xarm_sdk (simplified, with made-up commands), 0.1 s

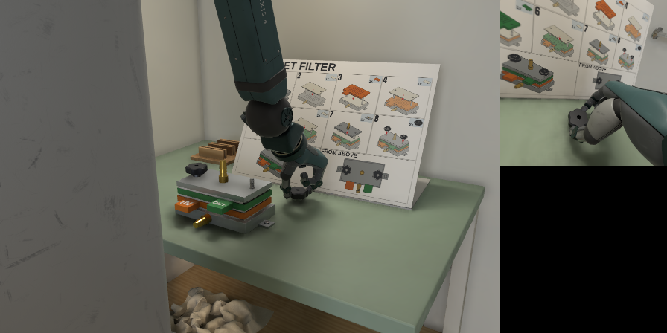R 191 -618 25, 35 -11 -93, -29 -96 0, 21, tips 15 22 124, 15 72 125, 6 44 71. Base. Camera -379 14 361, 71 -63 -32, -67 -75 -2
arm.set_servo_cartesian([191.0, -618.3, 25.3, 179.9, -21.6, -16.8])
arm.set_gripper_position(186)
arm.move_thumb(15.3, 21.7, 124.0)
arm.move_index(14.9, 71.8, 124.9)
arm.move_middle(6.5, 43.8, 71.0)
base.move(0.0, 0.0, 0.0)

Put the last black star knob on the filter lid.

arm.set_servo_cartesian([190.6, -609.2, 57.1, 179.8, -21.6, -16.8])
arm.set_gripper_position(51)
arm.move_thumb(16.4, 37.4, 121.0)
arm.move_index(17.2, 56.9, 121.9)
arm.move_middle(6.5, 43.8, 68.7)
base.move(-0.1, 0.0, 0.0)
